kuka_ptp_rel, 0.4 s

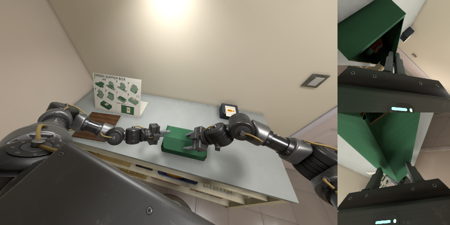R joints 67 16 -83 107 -58 -18 62, 435 64 1010, 3 59 -81, -96 -20 -18, 64. L joints 45 61 -101 123 23 -19 -14, 454 188 989, 65 -64 -40, 57 7 82, 6. Torso joints 878. Base. Camera 122 32 1573, 61 28 -74, 42 -91 0

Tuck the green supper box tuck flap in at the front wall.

R: PTP_REL {A1 -2.95, A2 1.78, A3 -1.13, A4 3.88, A5 6.37, A6 -10.59, A7 -8.55}
R: GRIP(47.2)
L: PTP_REL {A1 0.06, A2 -0.08, A3 0.02, A4 0.03, A5 -0.08, A6 -0.15, A7 0.03}
L: GRIP(1.2)
